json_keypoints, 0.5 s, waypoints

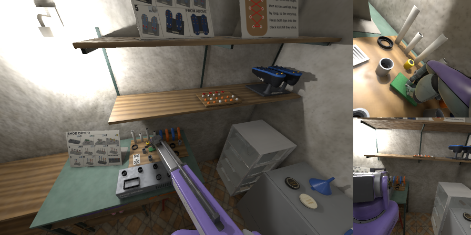R 744 411 43, 0 0 -100, 88 48 0, 0, tips 15 41 122, 24 56 121, 6 55 123, -8 28 68, -17 30 58. Base. Camera 43 175 922, 80 2 -60, 3 -100 0
{"arm": {"points": [744.1, 411.4, 163.1, 735.2, 406.4, 43.2, 752.8, 416.0, 43.1], "thumb": [15.5, 40.8, 121.5], "index": [23.6, 56.2, 121.3], "middle": [5.5, 55.1, 123.0], "ring": [-8.1, 28.2, 67.8], "little": [-16.5, 30.0, 58.4]}, "base": [0.0, 0.0, 0.000]}

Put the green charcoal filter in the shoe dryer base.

{"arm": {"points": [743.9, 411.0, 181.1, 735.2, 406.5, 61.1, 752.8, 415.9, 61.2], "thumb": [16.5, 50.0, 117.5], "index": [22.7, 51.9, 119.9], "middle": [6.0, 50.7, 120.3], "ring": [-8.1, 28.5, 64.3], "little": [-16.6, 30.9, 57.3]}, "base": [0.3, -0.3, 0.000]}
